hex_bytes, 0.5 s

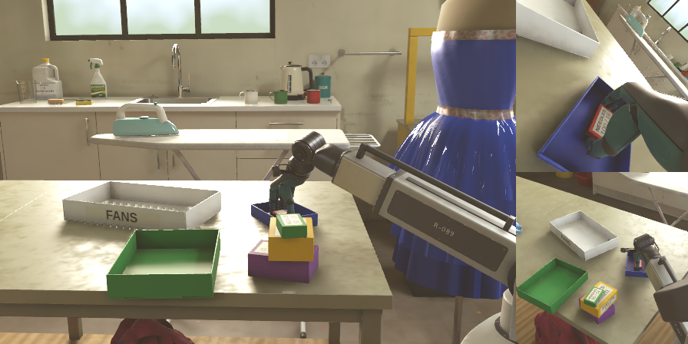R 59 457 1450, 0 100 -1, -46 1 89, 66, tips 15 8 122, 21 88 123, 4 89 123, -13 88 120, -28 85 106. Camera 474, 0 23 97, 100 1 0

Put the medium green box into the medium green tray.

89B6E15537F98086CC2668008068068008167FA7FF7FA7FD80081D8018008337E4
